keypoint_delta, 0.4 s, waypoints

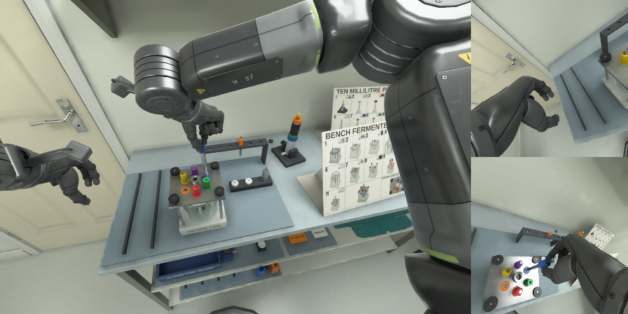R -82 296 366, 1 100 1, 31 -1 95, 5, tips 15 31 124, 16 59 125, 7 44 65, -10 42 58, -22 41 52. L -335 349 260, 0 100 0, 30 1 -96, 40, tips 15 -19 124, 24 -74 126, 6 -74 125, -10 -40 66, -21 -39 59. Base. Head -13 41. Camera 1405, 1 68 73, 100 -1 0

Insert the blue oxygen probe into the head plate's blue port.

R501545500501501505497501495t501506499i501494498m500500500r500500499l501500499 L500500500499500504502500496t500500500i500500500m500500500r500500500l500500500 B500500500 E501500
